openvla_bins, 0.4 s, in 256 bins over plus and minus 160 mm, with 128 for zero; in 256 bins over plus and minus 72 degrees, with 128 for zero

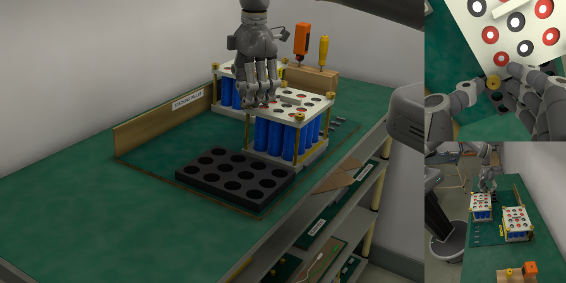R 92 -114 1196, -2 89 45, 44 41 -80, 32, tips 0 -28 176, 30 25 178, 0 26 179, -30 25 178. Base. Camera 623, 2 -89 -45

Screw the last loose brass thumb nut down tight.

139 121 115 129 75 101 53 128 128 128 128 128 128 128 128 128 128 128 128 128 128 128
